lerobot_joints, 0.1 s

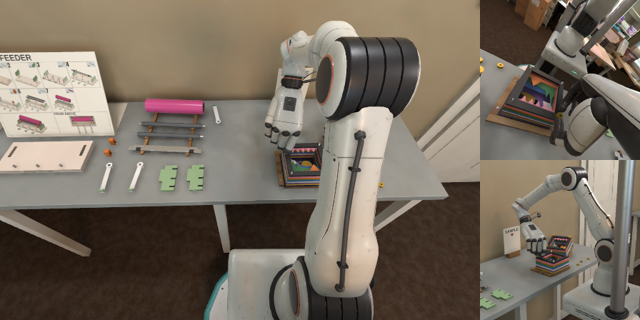R joints 1 30 89 -33 119 149, 517 -2 860, 1 1 -100, -98 20 -1, 6, tips 24 47 154, 25 86 156, 9 62 100, -14 58 87, -31 57 78. Torso joints 417. Base. Head 0 54. Camera 15 156 1473, 58 0 -81, 0 -100 0
{"j1.pos": 1.0, "j2.pos": 30.5, "j3.pos": 89.2, "j4.pos": -33.4, "j5.pos": 118.8, "j6.pos": 148.9, "grip.pos": 4, "thumb_x.pos": 24.2, "thumb_y.pos": 46.8, "thumb_z.pos": 154.4, "index_x.pos": 25.1, "index_y.pos": 86.4, "index_z.pos": 156.2, "middle_x.pos": 9.4, "middle_y.pos": 62.0, "middle_z.pos": 100.4, "ring_x.pos": -13.9, "ring_y.pos": 57.8, "ring_z.pos": 86.5, "little_x.pos": -31.2, "little_y.pos": 57.0, "little_z.pos": 77.9, "t1.pos": 416.5, "forward.pos": 0.0, "left.pos": 0.0, "turn_left.pos": 0.0, "pan.pos": -0.1, "tilt.pos": 54.4}

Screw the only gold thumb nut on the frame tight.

{"j1.pos": -5.5, "j2.pos": 28.9, "j3.pos": 91.7, "j4.pos": -45.8, "j5.pos": 117.7, "j6.pos": 131.6, "grip.pos": 4, "thumb_x.pos": 24.4, "thumb_y.pos": 46.6, "thumb_z.pos": 154.8, "index_x.pos": 24.7, "index_y.pos": 86.1, "index_z.pos": 156.1, "middle_x.pos": 8.4, "middle_y.pos": 61.5, "middle_z.pos": 103.3, "ring_x.pos": -13.9, "ring_y.pos": 57.8, "ring_z.pos": 89.2, "little_x.pos": -30.6, "little_y.pos": 56.9, "little_z.pos": 79.1, "t1.pos": 416.6, "forward.pos": -0.1, "left.pos": 0.0, "turn_left.pos": 0.0, "pan.pos": -0.1, "tilt.pos": 54.3}
